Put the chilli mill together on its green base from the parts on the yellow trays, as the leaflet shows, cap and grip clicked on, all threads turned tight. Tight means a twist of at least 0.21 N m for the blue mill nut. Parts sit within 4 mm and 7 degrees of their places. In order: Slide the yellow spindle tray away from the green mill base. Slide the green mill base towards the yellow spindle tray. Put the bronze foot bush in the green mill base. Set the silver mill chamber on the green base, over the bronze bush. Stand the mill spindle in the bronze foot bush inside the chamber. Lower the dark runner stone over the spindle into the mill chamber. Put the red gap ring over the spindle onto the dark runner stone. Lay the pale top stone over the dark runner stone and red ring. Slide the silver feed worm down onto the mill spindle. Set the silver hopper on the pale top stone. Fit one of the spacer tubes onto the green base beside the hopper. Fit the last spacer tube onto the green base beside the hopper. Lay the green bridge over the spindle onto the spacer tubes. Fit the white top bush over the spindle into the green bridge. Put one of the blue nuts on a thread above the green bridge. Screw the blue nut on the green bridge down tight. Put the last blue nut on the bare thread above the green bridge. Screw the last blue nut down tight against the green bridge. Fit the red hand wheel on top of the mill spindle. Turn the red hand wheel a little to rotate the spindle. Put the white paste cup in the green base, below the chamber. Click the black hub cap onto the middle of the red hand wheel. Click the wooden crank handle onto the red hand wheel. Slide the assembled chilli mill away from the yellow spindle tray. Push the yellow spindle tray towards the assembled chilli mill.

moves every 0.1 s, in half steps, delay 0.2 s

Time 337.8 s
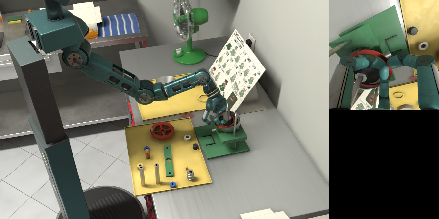C540 R547809583504600498422504563007t500491636i515508637m492505636e467769592

Ri503502500
Ri499500500
Ri497498500
hold
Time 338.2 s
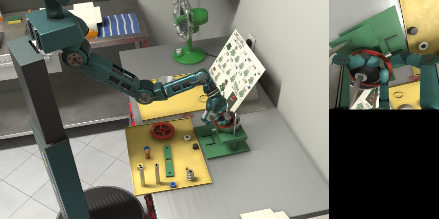C540 R547809583504600498422504563021t500482636i519511637m485509636e467769592

hold
R498494499503500505500
R495490496504500508500
R486492491
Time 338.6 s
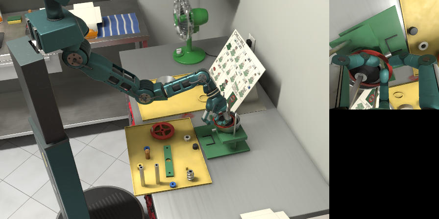C540 R547809583502600499422502563020t500482636i516509637m484509636e468768592

R476502488
R473506487
R476506488
R489510495
